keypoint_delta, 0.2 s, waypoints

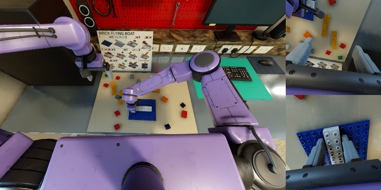R -65 645 225, 0 100 0, 4 0 100, 40. L -208 383 293, 0 100 0, -100 0 -2, 94. Base. Head -1 63. Camera 684, 0 89 45, 100 0 0

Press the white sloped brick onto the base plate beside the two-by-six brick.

R502473506500500499501500499 L500500500 B500500500 E500499
